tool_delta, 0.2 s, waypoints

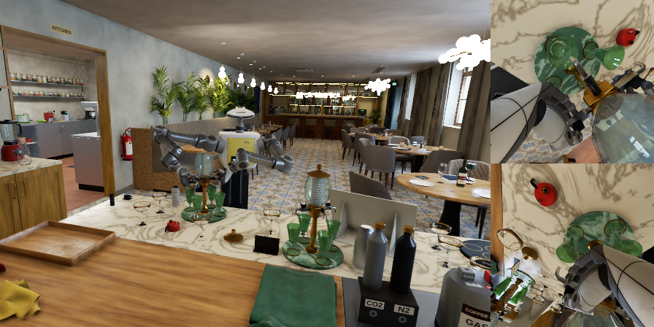R -269 469 1671, 94 0 -33, 3 100 8, 26, tips 15 27 134, 26 69 136, 7 71 135, -11 47 60. L -203 470 1805, -94 2 35, 0 -100 5, 26, tips 15 -27 134, 25 -70 135, 7 -69 135, -11 -47 60. Base. Camera 702, 1 21 98, 100 -3 0

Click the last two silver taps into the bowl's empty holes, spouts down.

R499500500500500500485t502533488i497482494m499485494r500500500 L500500500500500500485t500469489i498515495m499516493r500501500 B500500500
